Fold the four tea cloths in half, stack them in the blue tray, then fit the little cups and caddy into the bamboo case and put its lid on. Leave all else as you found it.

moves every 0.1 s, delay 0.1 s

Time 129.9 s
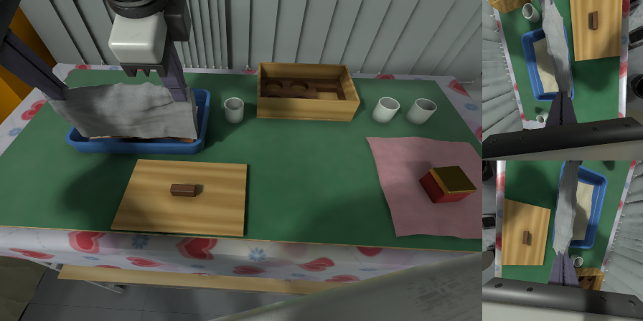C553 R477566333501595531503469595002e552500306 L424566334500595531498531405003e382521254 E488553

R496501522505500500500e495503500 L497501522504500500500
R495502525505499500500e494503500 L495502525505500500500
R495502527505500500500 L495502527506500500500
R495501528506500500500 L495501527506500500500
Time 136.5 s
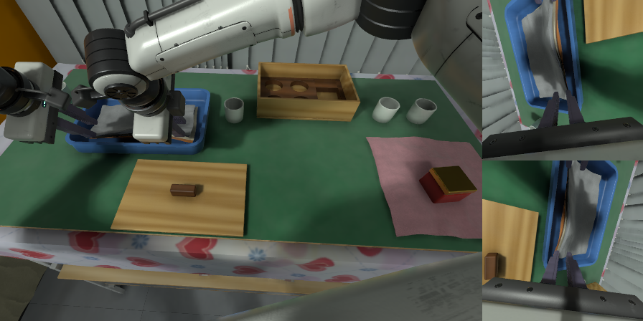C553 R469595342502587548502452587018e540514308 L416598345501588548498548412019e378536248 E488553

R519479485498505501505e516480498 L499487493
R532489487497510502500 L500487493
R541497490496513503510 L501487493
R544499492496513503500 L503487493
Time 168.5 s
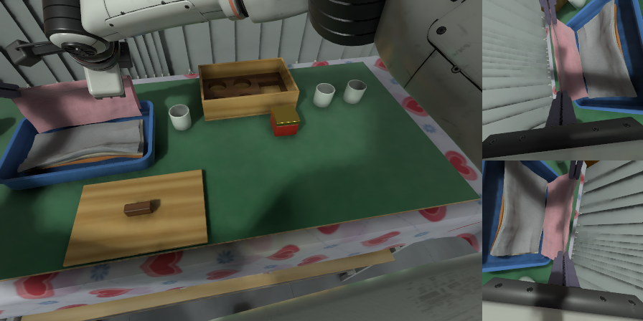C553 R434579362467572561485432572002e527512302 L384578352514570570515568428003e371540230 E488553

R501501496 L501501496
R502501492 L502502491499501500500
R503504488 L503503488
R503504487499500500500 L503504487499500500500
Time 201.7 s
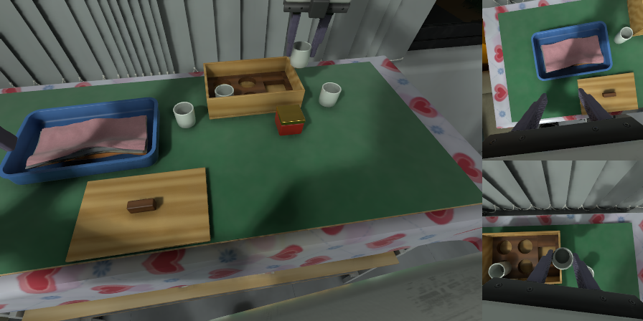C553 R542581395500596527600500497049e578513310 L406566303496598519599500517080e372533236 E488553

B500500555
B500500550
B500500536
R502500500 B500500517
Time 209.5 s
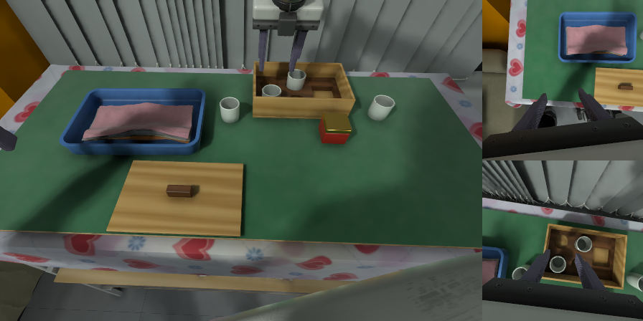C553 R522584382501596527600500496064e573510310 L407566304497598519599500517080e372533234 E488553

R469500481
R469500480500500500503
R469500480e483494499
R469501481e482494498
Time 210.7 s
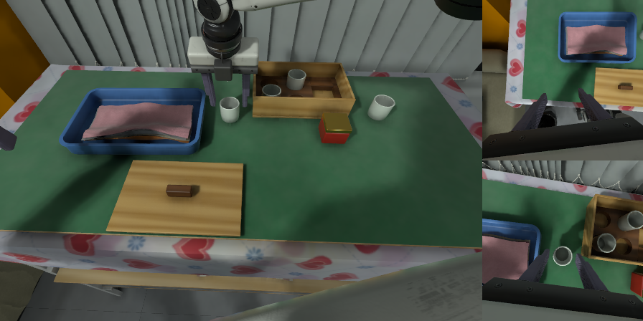C553 R496598365501596527600500496067e558512311 L407566304497598519599500517080e372533234 E488553

R500508500
R500505500
hold
hold
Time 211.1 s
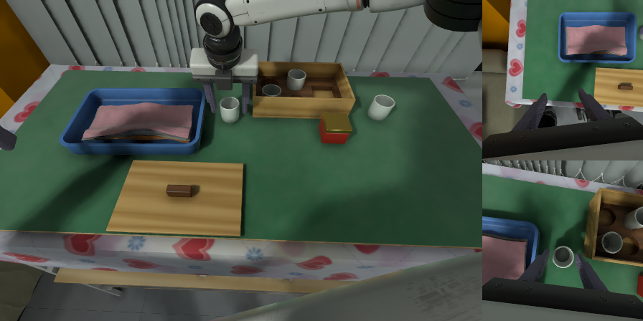C553 R496602365501596527600500496067e558514312 L407566304497598519599500517080e372533234 E488553

R500500500500500500493
hold
hold
hold
R500500500500500500493
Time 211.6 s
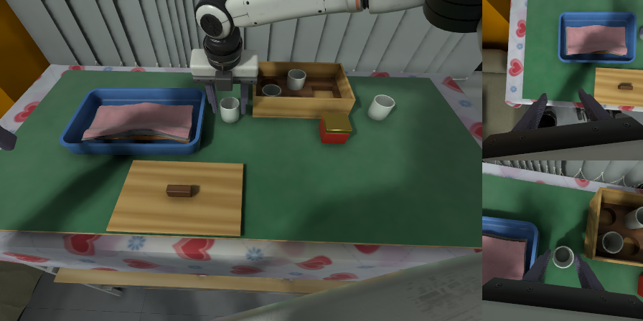C553 R496602365501596527600500496060e558515312 L407566304497598519599500517080e372533234 E488553

hold
R500499500500500500493
hold
R500500500500500500493
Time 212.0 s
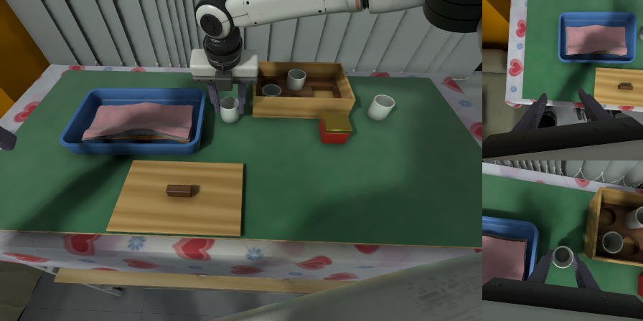C553 R496602365501596527600500496049e558514312 L407566304497598519599500517080e372533234 E488553

R500500500
R500500500500500500493
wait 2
R500497500
R500494500
R500490500
R500486500
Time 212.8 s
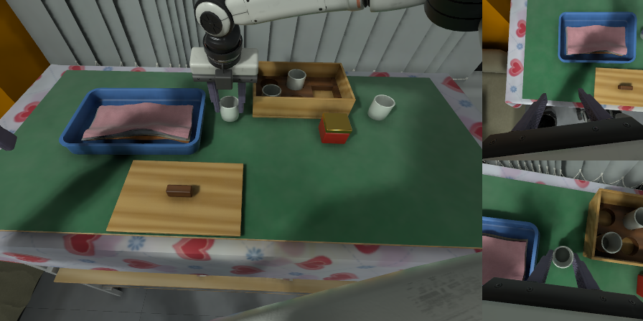C553 R496601365501596527600500496048e558514312 L407566304497598519599500517080e372533234 E488553

R500479500
R500474500
R500471500e501484495
R502471502
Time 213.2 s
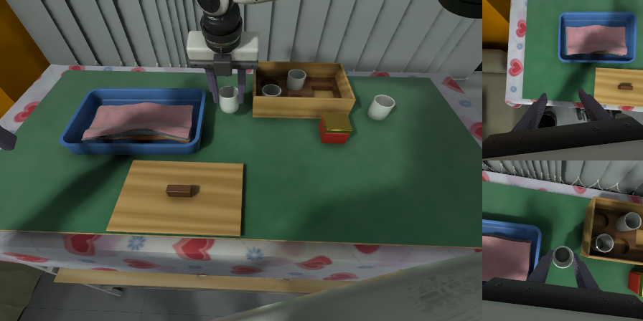C553 R496592365501596527600500496048e559510311 L407566304497598519599500517080e372533234 E488553

R508478509
R516488517
R520496522
R521499523
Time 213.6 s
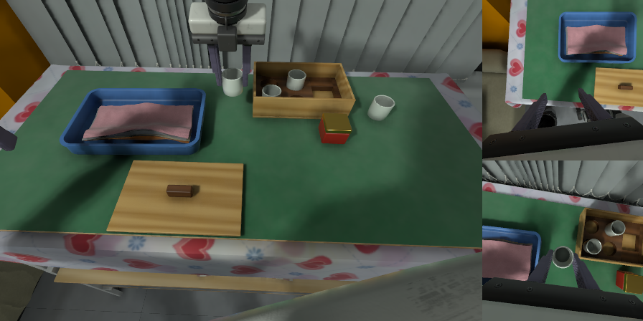C553 R500583369501596526600500496048e561507310 L407566304497598519599500517080e372533234 E488553

R521500523
R521501523
R521502523e503505501
R521501524
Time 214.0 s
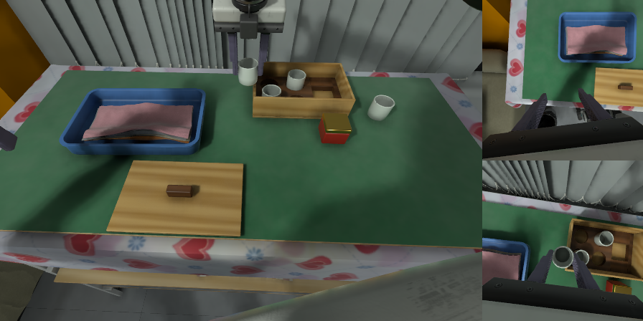C553 R509583379501597526600500496048e563511311 L407566304497598519599500517080e372533234 E488553

R520500522
R519501520
R517500518
R514500515
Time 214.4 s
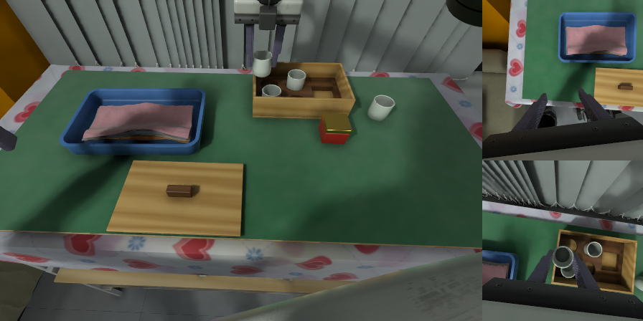C553 R518584389501597526600500496048e563514312 L407566304497598519599500517080e372533234 E488553

R511500512
R508500509
R505500506
R503500504
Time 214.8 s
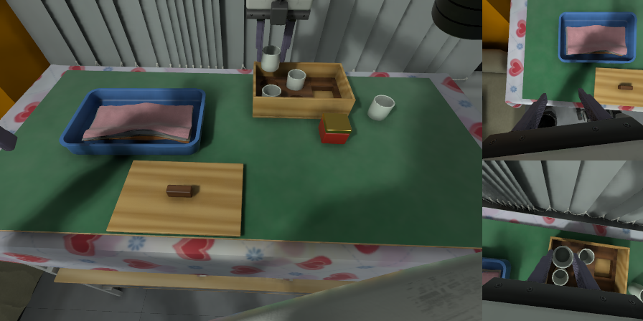C553 R523584394501596526600500496048e562517313 L407566304497598519599500517080e372533234 E488553

hold
hold
hold
R500500500
R500503500
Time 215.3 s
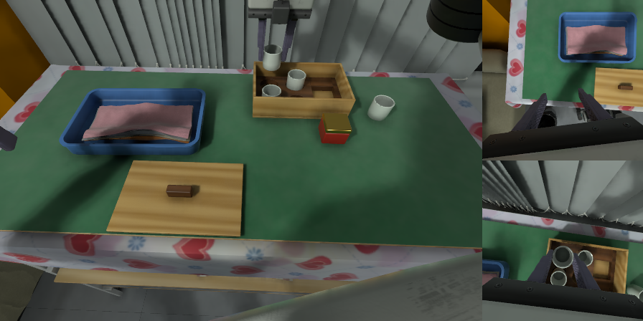C553 R524584395501596527600500496048e561517313 L407566304497598519599500517080e372533234 E488553

R501505500
R501506500
R500506499
R500506499
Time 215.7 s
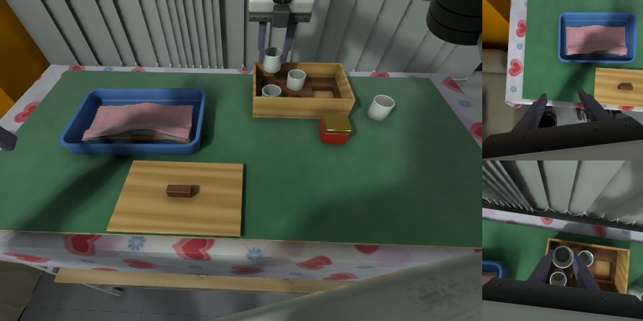C553 R524586395501596527600500496048e562518313 L407566304497598519599500517080e372533234 E488553

R500505499
R500505500
R501505500
R500505500
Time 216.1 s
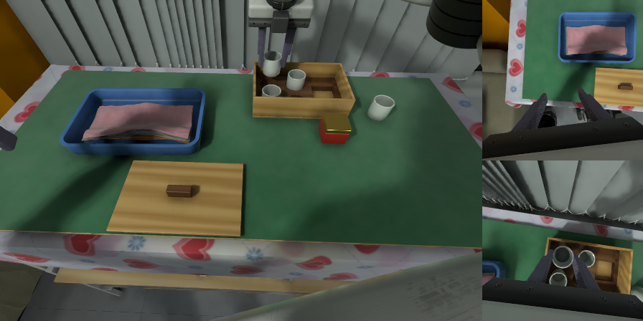C553 R524589395501596527600500496048e562519313 L407566304497598519599500517080e372533234 E488553

R500505500
R500505500
R500506500
R500506500
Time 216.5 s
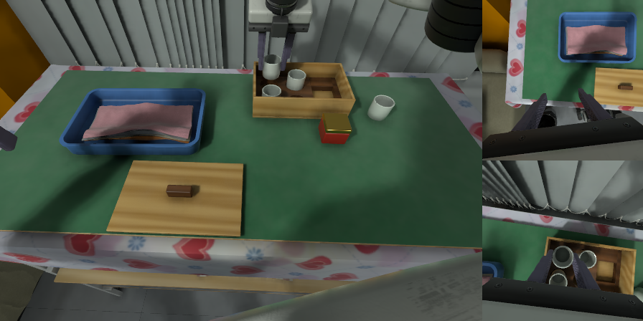C553 R524591395501596527600500496048e563521313 L407566304497598519599500517080e372533234 E488553

R500505500
R500505500
R500505500
R500505500
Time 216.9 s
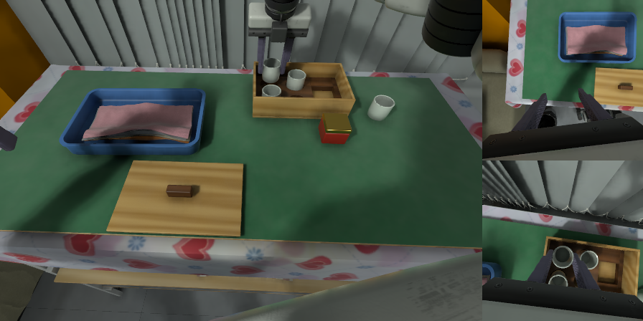C553 R524594395501596527600500496048e563522314 L407566304497598519599500517080e372533234 E488553

R500506500e500499499
R500506500
R500505500
R500505499
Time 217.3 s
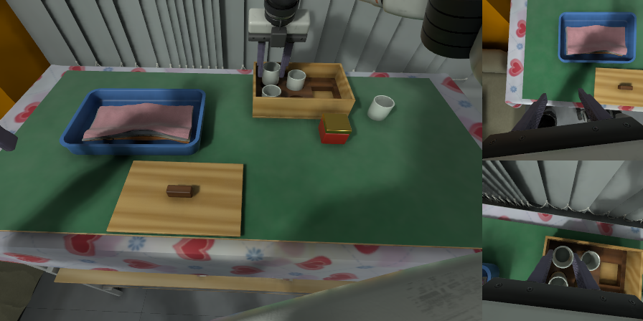C553 R524596395501596527600500496048e563522314 L407567304497598519599500517080e372533234 E488553

R500505500
R500506500
R500506500
R500505500
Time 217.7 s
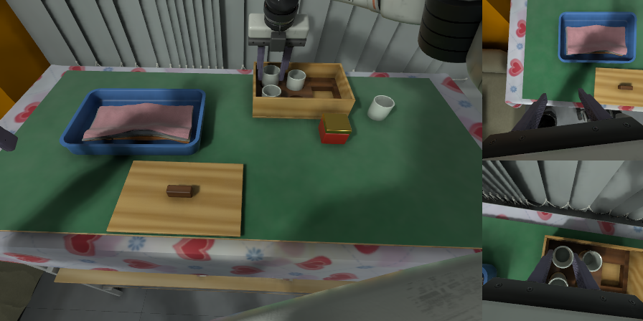C553 R524599395501596526600500496048e563523314 L407567304497598519599500517080e372533234 E488553

R500505500
R500505500
R500504500
R500503500
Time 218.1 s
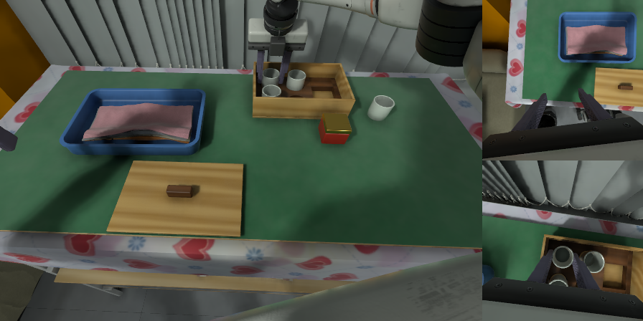C553 R524601395501596527600500496048e563525314 L407567304497598519599500517080e372533234 E488553

R500503500
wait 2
R500502500
R500501500500500500510
R500501500500500500508
hold
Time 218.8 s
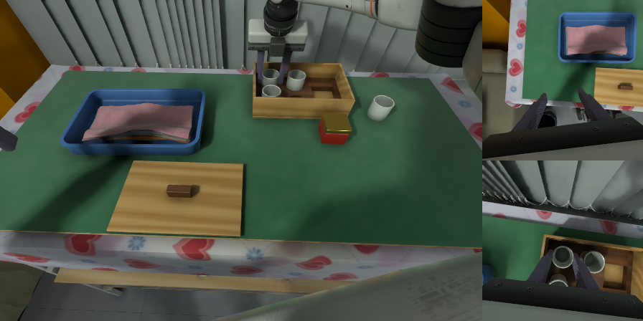C553 R524601395501596527600500496048e563525314 L407567304497598519599500517080e372533234 E488553

hold
hold
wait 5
R500499500
R500497500
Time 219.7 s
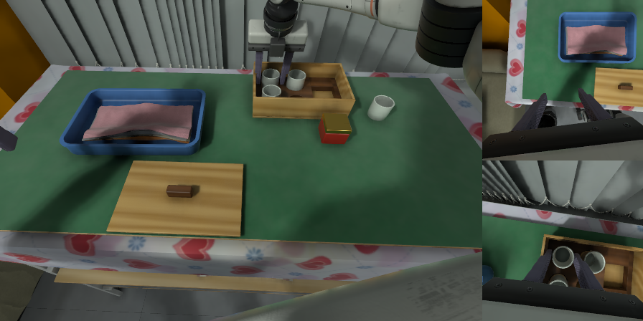C553 R524602395501596527600500496056e563525314 L407567304497598519599500517080e372533234 E488553

R500494500
R500488500
R500482500
R500475500
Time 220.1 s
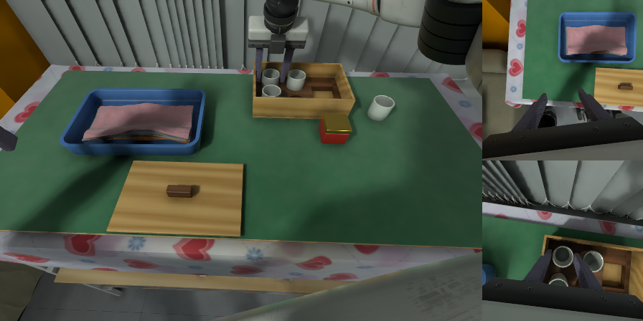C553 R524599395501596527600500496056e563524314 L407567304497598519599500517080e372533234 E488553

R503472499
R512475496
R522482491500500500503e527482495
R531491488e535482493
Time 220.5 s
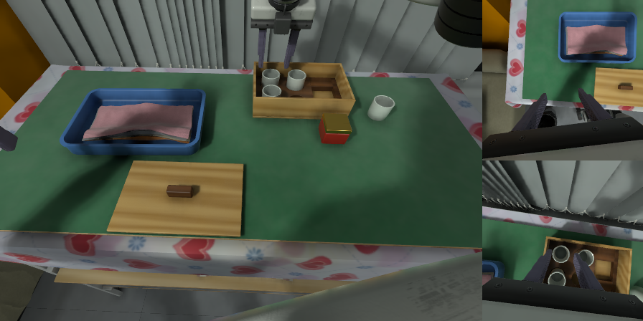C553 R526588394501596527600500496056e566518313 L407567304497598519599500517080e372533234 E488553

R535498487499500500505e539490491
R535500486e537494491
R535500486e536495489
R535500486e535496487
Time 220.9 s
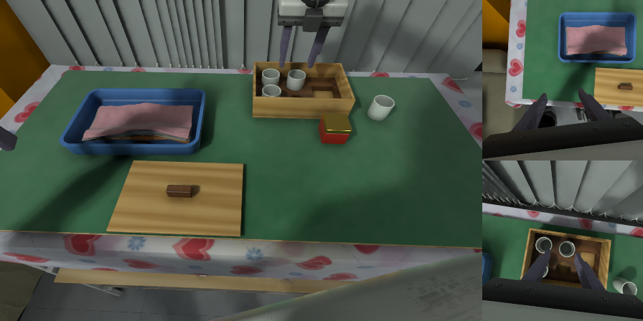C553 R541585389501596527600500496061e583512309 L407566304497598519599500517080e372533234 E488553

R535501486500500500503e533497486
R535500487
R536500486
R536500486
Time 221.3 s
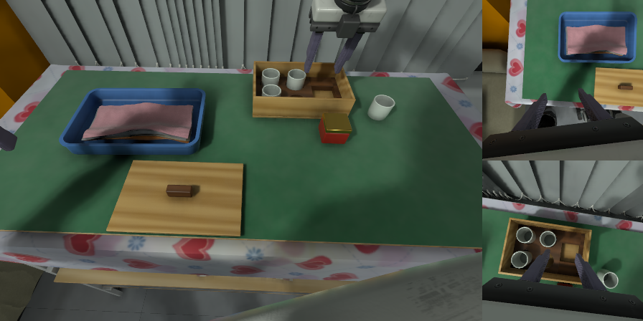C553 R558585382501596527600500497064e602511301 L407566304497598519599500517080e372533234 E488553

R535501486499500500504
R535500486
R535500487e524502481
R535500487
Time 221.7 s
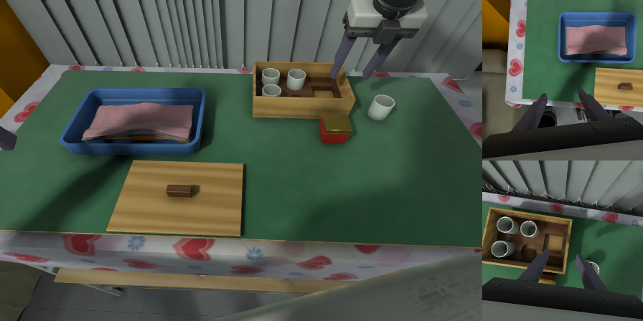C553 R572585376501596527600500497068e611513295 L407566304497598519599500517080e372533234 E488553

R535501486500500500504
R535503486
R533505488e519515483
R522515492
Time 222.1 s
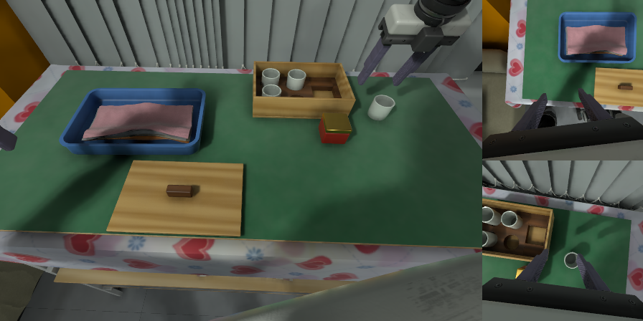C553 R588586370500596527600501497072e622516285 L407566304497598519599500517080e372533234 E488553

R512526496
R504528498
R501525499
R500520500
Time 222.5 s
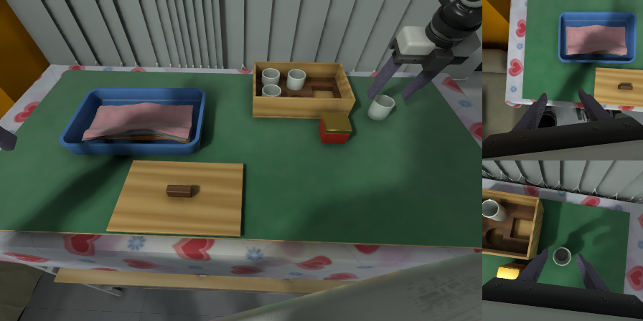C553 R594596368500596527600500497072e625522282 L407566304497598519599500517080e372533234 E488553

R500515501
R500510500
R500506500
hold
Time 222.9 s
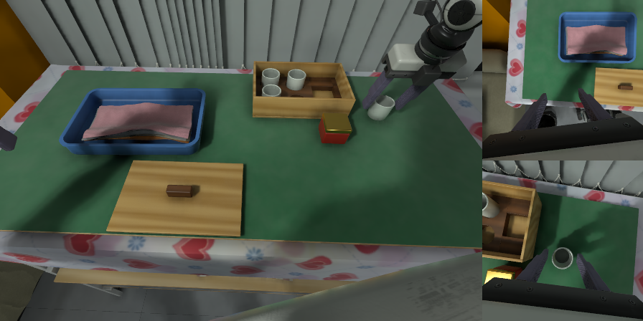C553 R594602368501596527600500497072e625523283 L407566304497598519599500517080e372533234 E488553

hold
R499499500500500500493
hold
hold
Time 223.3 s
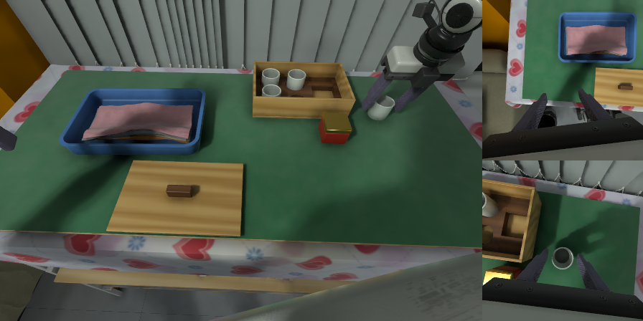C553 R594602368501596527600500497072e625523283 L407566304497598519599500517080e372533234 E488553

R500500500
hold
R500500500500500500493
hold
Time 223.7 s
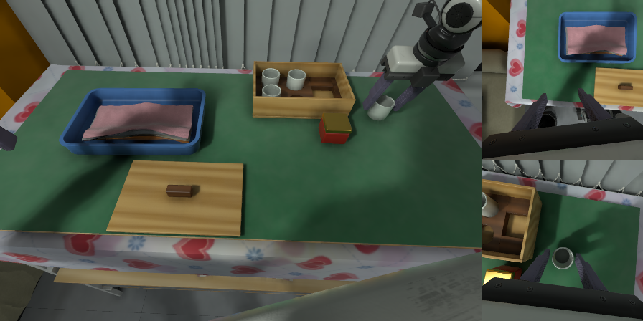C553 R594602368501596527600500497058e625523283 L407566304497598519599500517080e372533234 E488553

R500500500500500500493
hold
R500500500500500500493
hold
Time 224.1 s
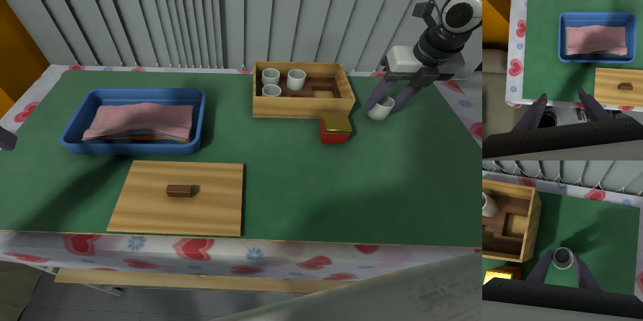C553 R594602368501596527600500497048e625523283 L407566304497598519599500517080e372533234 E488553

R500500500500500500493
hold
R500500500500500500493
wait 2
R500498500
R500495500
R500490500
R500486500
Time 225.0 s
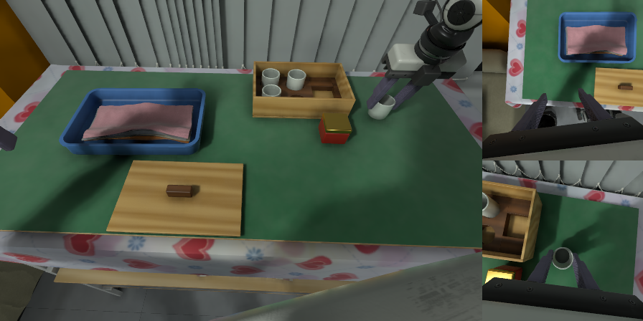C553 R594601368501596527600500497048e625523283 L407566304497598519599500517080e372533234 E488553

R500480500e499492500
R500475500
R500472500
R498472500
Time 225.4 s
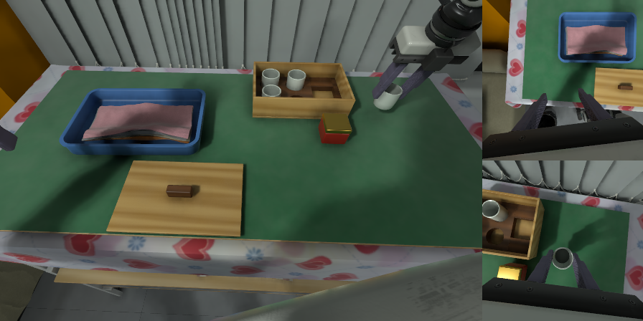C553 R594591368501596527600500497048e625521282 L407566304497598519599500517080e372533234 E488553

R490478502
R480485504
R473493504
R470499504
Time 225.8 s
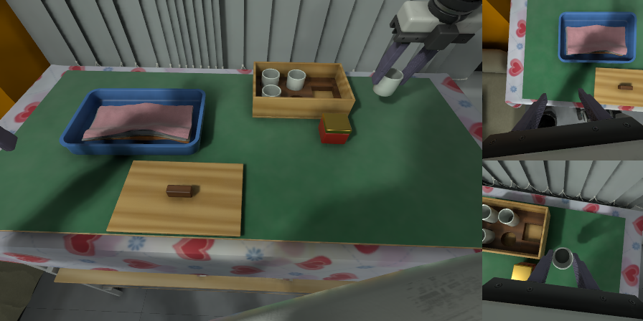C553 R588583369501596527600500497048e623518284 L407566304497598519599500517080e372533234 E488553

R469501505500500500500e484491515
R470501505e483490515
R470500505
R470501505
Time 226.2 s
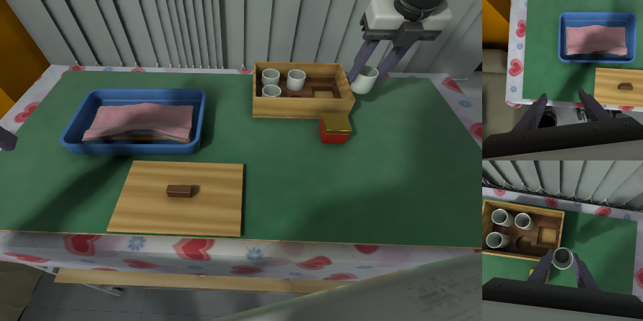C553 R575583371501596526600500496048e617514290 L407567304497598519599500517080e372533234 E488553

R470501505
R470500505
R470500505
R470500505
